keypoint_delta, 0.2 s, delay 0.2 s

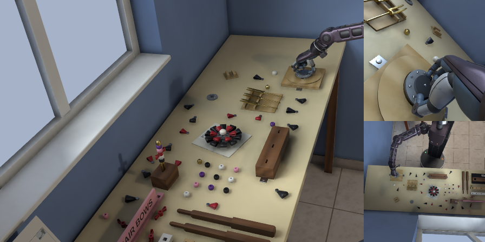R 399 993 1747, 0 100 0, -91 0 42, 23, tips 13 14 91, 13 64 91, 5 36 60, -8 34 53, -18 33 48. Base. Camera 1021, -7 55 83, 99 13 0

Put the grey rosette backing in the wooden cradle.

R500510499496499503504499499t499501499i500498499m500500499r500500501l500500501 B500500500
